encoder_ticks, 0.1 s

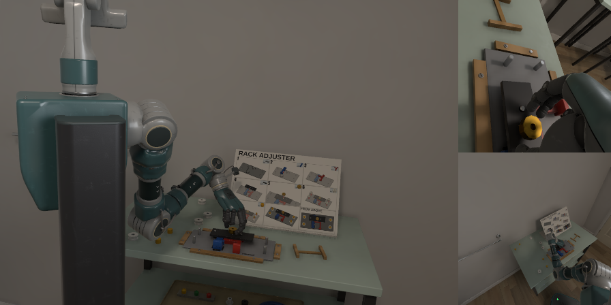R joints 22 4 58 98 -59 -113 85, 247 -520 912, -1 -1 -100, -96 -28 1, 42, tips 15 18 124, 23 75 125, 6 76 125, -10 41 64, -22 40 58. Torso joints 814. Base. Camera -828 109 1478, 85 -47 -23, -47 -88 7
2302,2090,2703,3159,1380,758,3012,42,15,18,124,23,75,125,6,76,125,-10,41,64,-22,40,58,814,0,0,2048

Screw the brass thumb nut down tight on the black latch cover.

2234,2070,2665,3243,1447,825,2857,41,15,19,124,23,75,125,6,75,125,-10,41,66,-22,39,59,814,0,0,2048
